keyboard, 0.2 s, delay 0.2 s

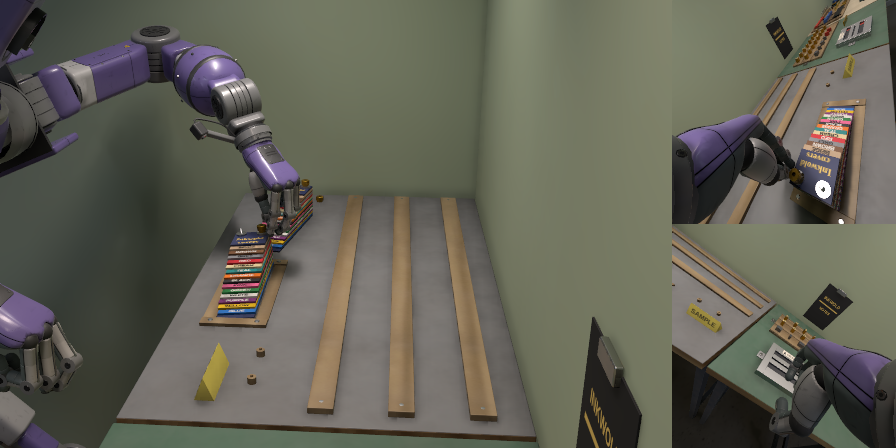R -305 435 680, 0 100 0, 100 0 -8, 16, tips 17 25 107, 17 69 108, 6 44 74, -10 40 66. L -107 478 1261, 1 100 -1, -69 1 73, 0, tips 12 -44 124, 23 -52 125, 6 -54 126, -10 -41 66. Base. Camera 558, 0 35 94, 100 0 0

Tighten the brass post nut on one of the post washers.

L> thumb -1 10 4 index 1 -5 2 middle 0 -5 2 ring 0 0 -3
